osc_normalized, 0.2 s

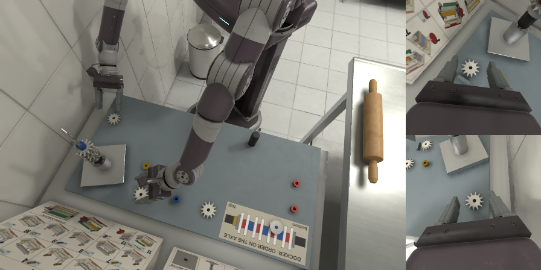R 583 -63 77, 51 54 -67, 72 -69 0, 67. L 653 284 79, 65 -37 -67, -50 -87 0, 67. Base. Camera 593 533 849, -26 -33 -91, -80 61 1

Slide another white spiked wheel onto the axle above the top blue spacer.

[0.000, 0.000, 0.000, 0.000, 0.000, 0.000, -0.42, 0.045, -0.018, -0.122, -0.002, 0.002, 0.027, -0.42, 0.000, 0.000, 0.000]
